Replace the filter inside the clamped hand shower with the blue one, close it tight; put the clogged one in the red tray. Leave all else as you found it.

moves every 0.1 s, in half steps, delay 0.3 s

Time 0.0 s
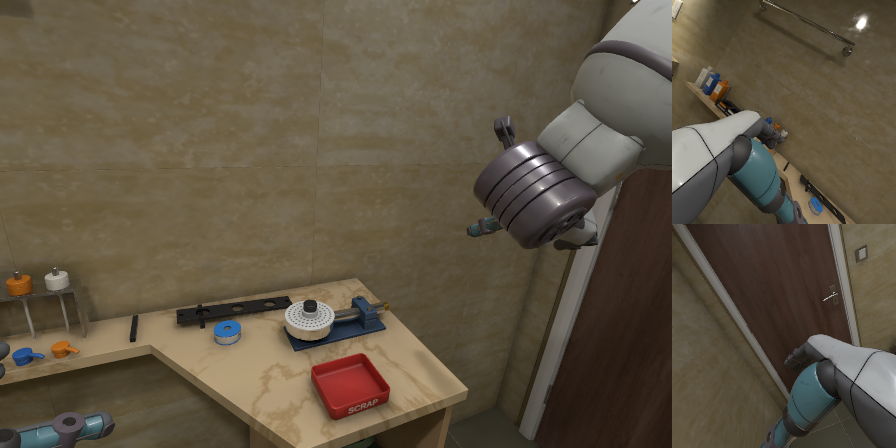C520 R578546383499557582600500501119t521486652i530630654m506630655e620436312 L433569313528533590593513466119t521513652i530370654m506370654e455642179

hold
R500496500 L500496500
R500488500e521504508 L500488500e515496511
R500476500e533504513 L500476500e527488518
R502468500e533494515 L502466500e527478516
R502460500e529486508 L502458500e523470518
R500450500502500500500e532480502 L498448500e518464523
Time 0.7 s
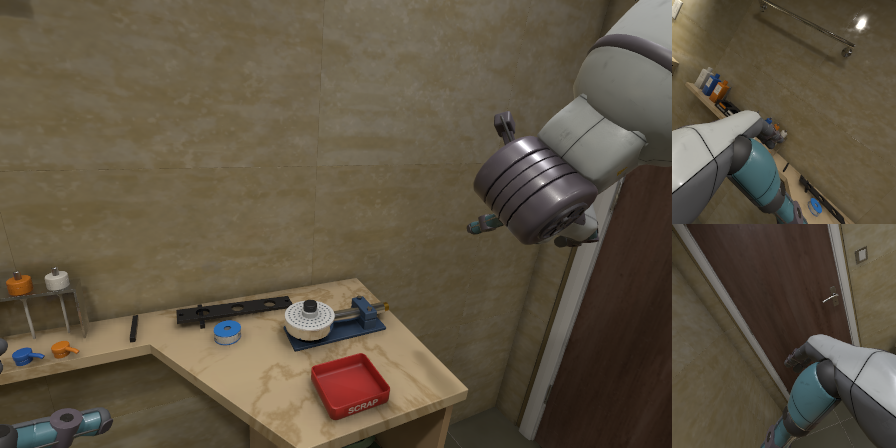C520 R578543383499557582600500501119t521486652i530630654m506630655e624437313 L433566313528533590593513466119t521513652i530370654m506370654e457641181

R500448500e528476500 L498446500e514462521
R500450500e522474502 L500448500502500502500e513460515
R500456500e518472503 L500454500e511462509
R500460500e514472505 L500460500e512462505
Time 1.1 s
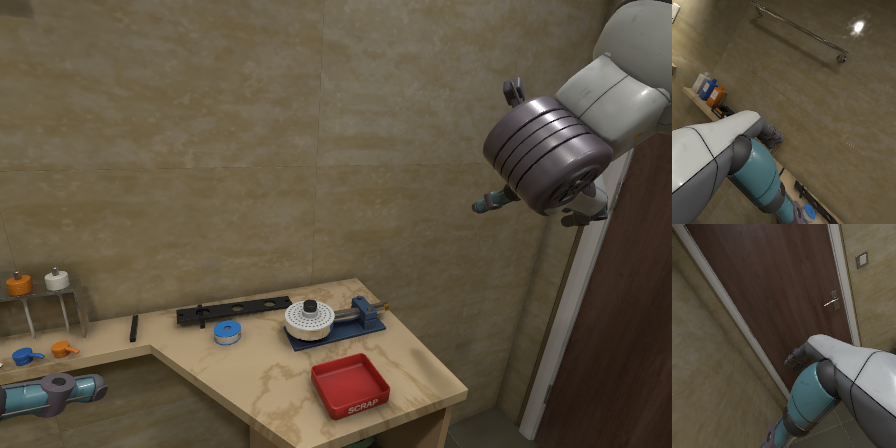C520 R579533383499556583600500501119t521486652i530630654m506630655e630432314 L433555313528533590593513466119t521513652i530370654m506370654e461634186

R500458500e512470503 L500460500e512460505
R500460498500500502500e512470505 L500460500e512460505
R500458498e512470503 L500456500e512458505
R500458500e510468505 L500456500e512456503
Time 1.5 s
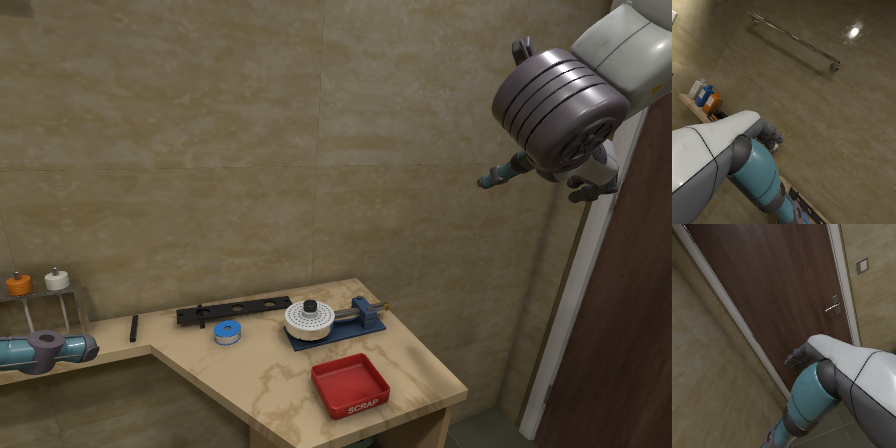C520 R579523383499556583600500501119t521486652i530630654m506630655e633426314 L433546313528533590593514466119t521513652i530370654m506370654e463625188

R500456500502500500500e510466507 L500454500e512454503
R500456500e510466505 L500454500e514454501
R500456500e510464503 L500454500e514454499
R500456500e510466505 L500456498e514452497
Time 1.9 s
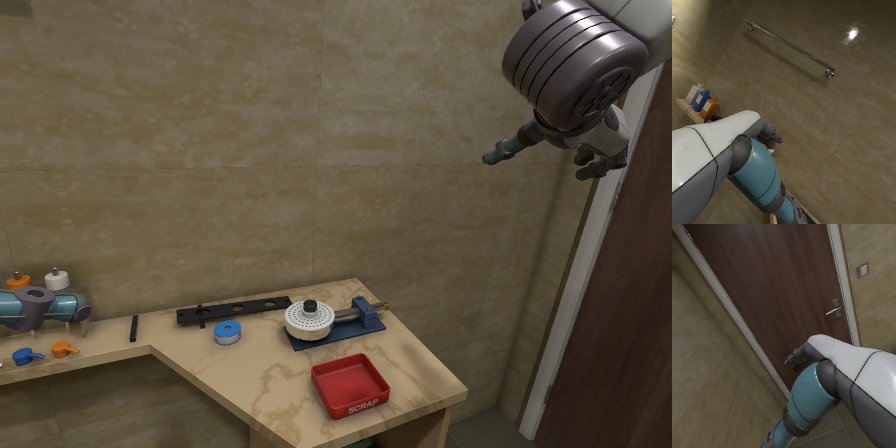C520 R579515383499556583600501501119t521486652i530630654m506630655e635421315 L433537313528533590593514466119t521513652i530370654m506370654e465618189

R500454498e510464503 L500456498e514452497
R502458498e508464503 L500456500502500502500e516452495
R502460500e508466503 L500460500e519452493
R500462500e506466504 L500462500e518452495
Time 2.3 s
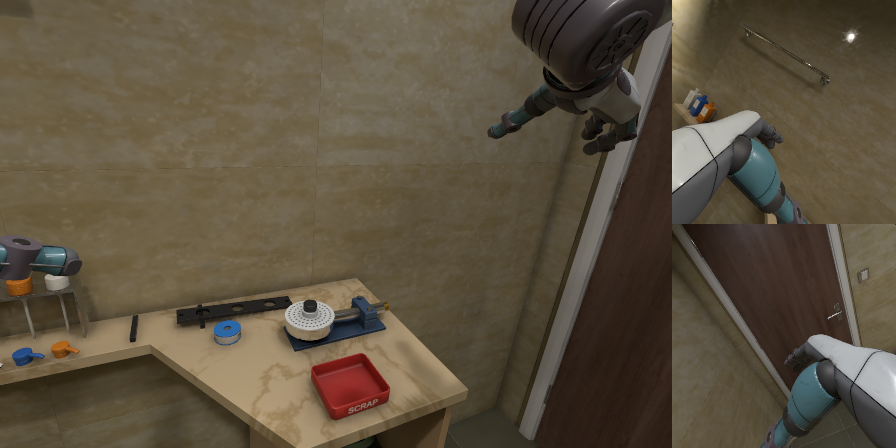C520 R579505383499555583600501501119t521486652i530630654m506630655e637413316 L433527313528532590593514466119t521513652i530370654m506370654e468608189

R498462500e504466502 L500462500e520452497
R498468502e502468504 L500470500498498498500e522454496
R498478502498500500500e498472506 L500480500e525458488
R500488502e496480506 L500492502498500498500e525468490
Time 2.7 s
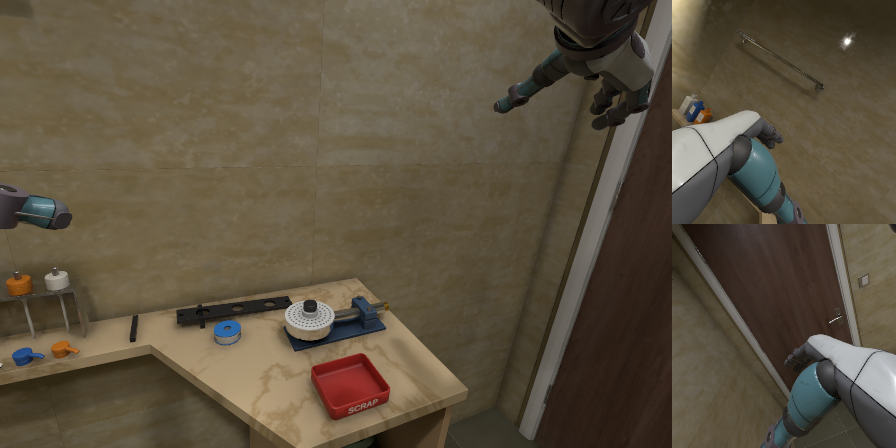C520 R579495383499555583600501501119t521486652i530630654m506630655e639404317 L433517313528532591593515466119t521513652i530370654m506370654e472595188

R498500502498500498500e495494508 L500506502496500498500e520486496
R498508502 L498512500e512500501
hold
hold
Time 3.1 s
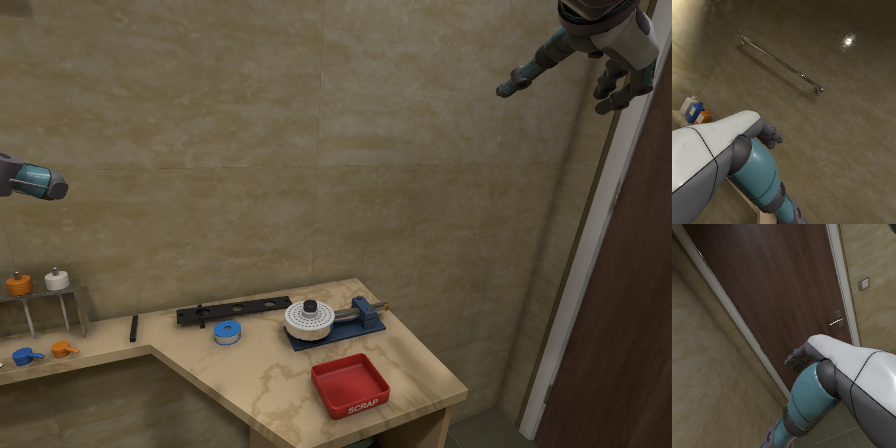C520 R579493383500556583600500500119t521486652i530630654m506630655e637400318 L433515313528533590593513466119t521513652i530370654m506370654e478588186

hold
hold
B504498498
B514492495
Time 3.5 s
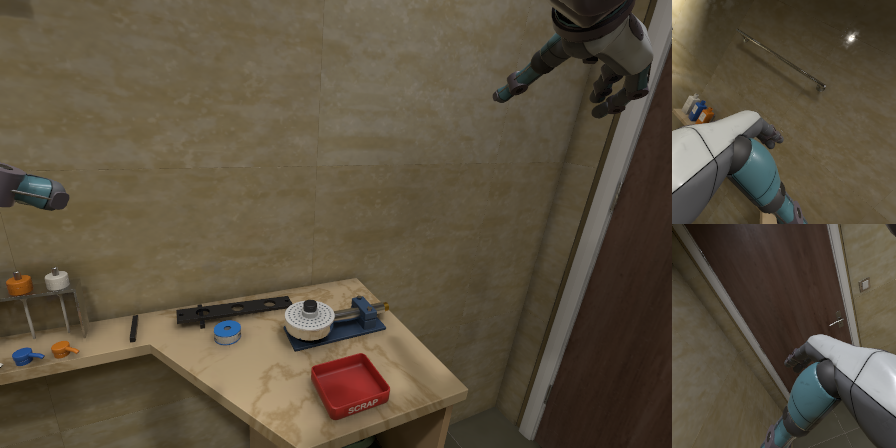C520 R578493383500556583600500501119t521486652i530630654m506630655e637400319 L433516313528533590593513466119t521513652i530370654m506370654e478589186

B526485490
R497506514498500500500 B537479486
B545474483
B551470481
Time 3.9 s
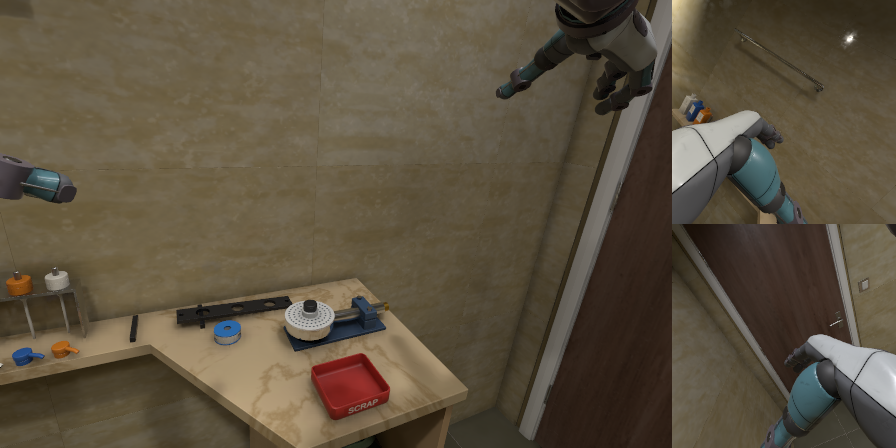C520 R580492385500556583600500500119t521486652i530630654m506630655e638400321 L433515316529533590593513465119t521514652i530370654m506370654e477589189

B553469479
B552470480
B547472482
R502496496 B540477484
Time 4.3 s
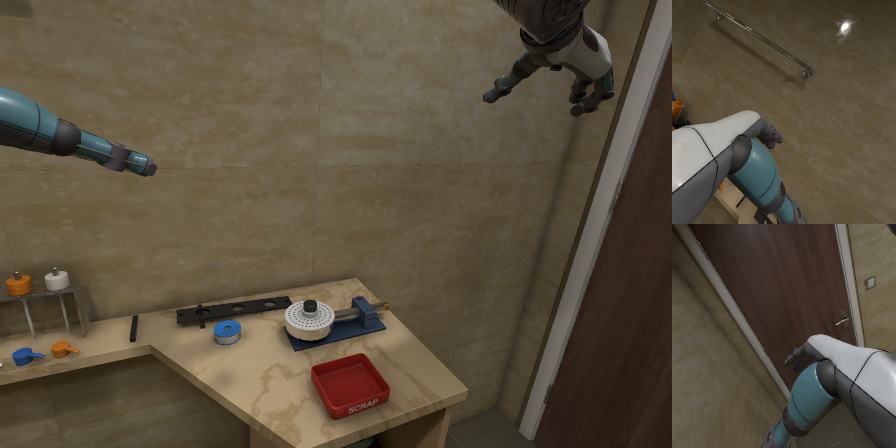C520 R585493412506557582600500494119t521486652i530630654m506630655e640400343 L435516352534533588591513460119t521514652i530370654m506370654e471589222

B530483488
B519489493
hold
hold
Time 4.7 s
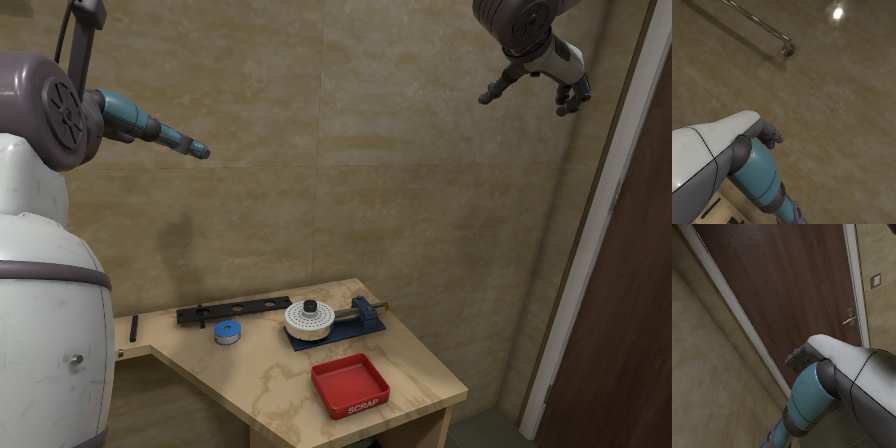C520 R592494431509557581599500489119t521486652i530630654m506630655e643400358 L439516378539534586589513455119t521514652i530370654m506370654e468589246

hold
hold
hold
hold
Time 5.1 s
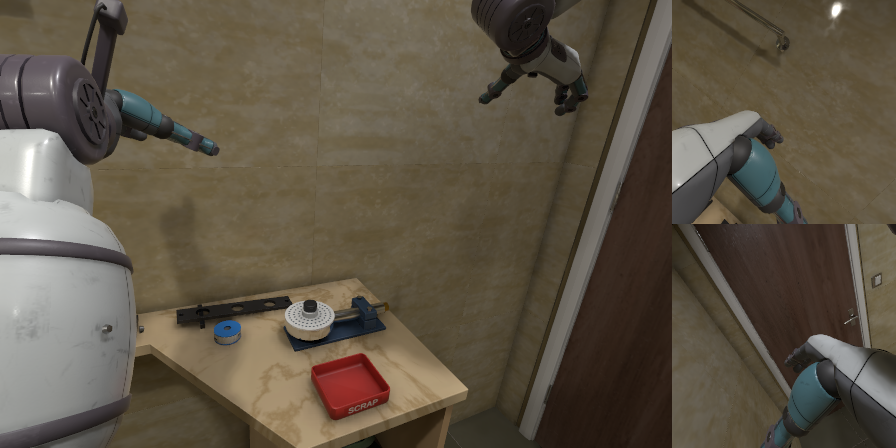C520 R592493431510557582599500488119t521486652i530630654m506630655e643400360 L439515379539533586588513455119t521514652i530370654m506370654e468589248

hold
hold
hold
hold
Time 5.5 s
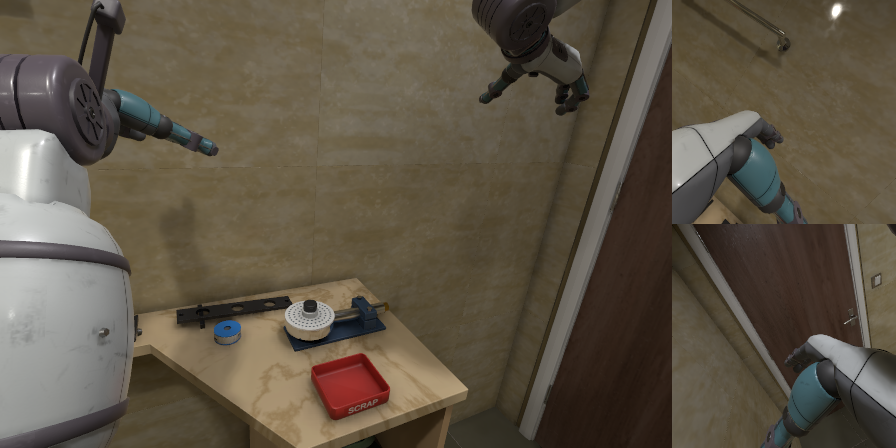C520 R592493432510557582599500488119t521486652i530630654m506630655e643400360 L439516380539534586588513455119t521514652i530370654m506370654e468589248

hold
Ri501500500
Ri502500500m501500500
Ri503500500m502500500
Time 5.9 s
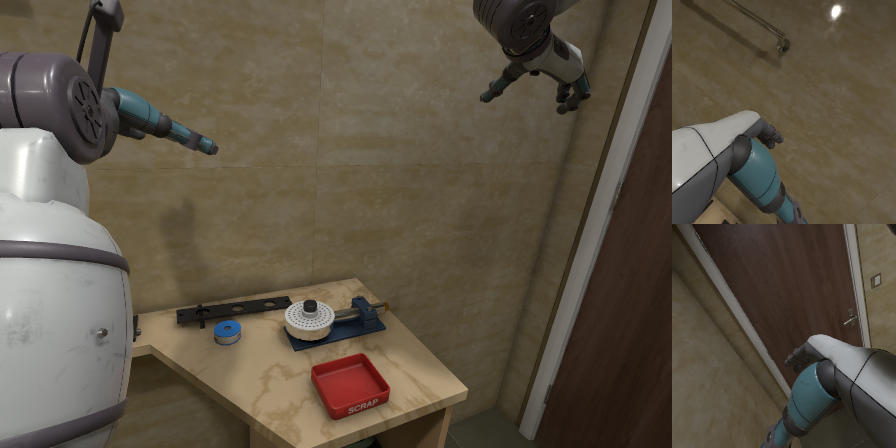C520 R592493431510557582599500488119t521486652i530630654m506630655e643400360 L439516379539533586588513455119t521514652i530370654m506370654e468589248

Rm503500500
hold
hold
Ri501500500
